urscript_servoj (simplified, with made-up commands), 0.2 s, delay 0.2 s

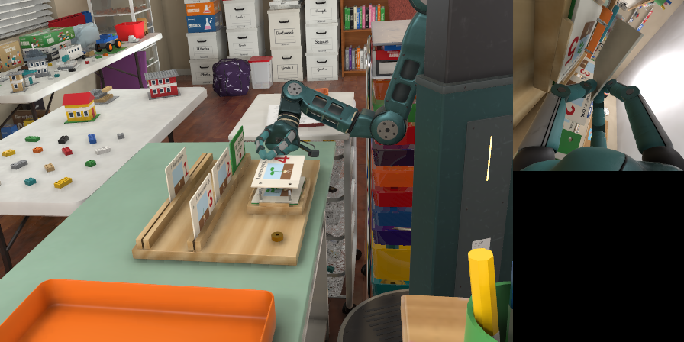R joints -58 10 105 48 -106 -70, 74 419 868, -83 56 -8, -6 5 100, 0, tips 0 -11 152, 5 3 152, -6 4 152. Torso joints 576. Base. Camera -1093 686 1340, 90 -18 -39, -23 -97 -8
servoj([-1.0192, 0.1707, 1.8253, 0.8359, -1.8414, -1.2243])
rq_move(255)
set_thumb([0.000, -0.011, 0.152])
set_index([0.005, 0.003, 0.152])
set_middle([-0.006, 0.004, 0.152])
set_torso([0.576])
set_base([0.000, 0.000, 0.0000])

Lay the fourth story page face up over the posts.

servoj([-1.0162, 0.1663, 1.8013, 0.8427, -1.8244, -1.2299])
rq_move(253)
set_thumb([0.000, 0.001, 0.145])
set_index([-0.011, -0.006, 0.141])
set_middle([0.011, -0.007, 0.140])
set_base([0.000, 0.000, -0.0004])
